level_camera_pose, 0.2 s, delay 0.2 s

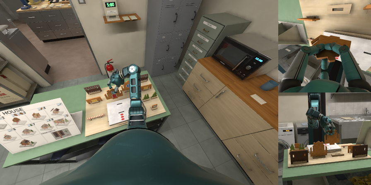R -195 551 419, -45 87 -19, 88 40 -25, 4, tips 0 -7 152, 7 4 150, -13 7 153. Base. Camera 730, 0 81 59, 100 0 0
R451638355455587481588540475004t500500500i500500500m500500500 B500500500

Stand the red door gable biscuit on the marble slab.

R462639334456588480589538473000t499506497i494498497m512491493
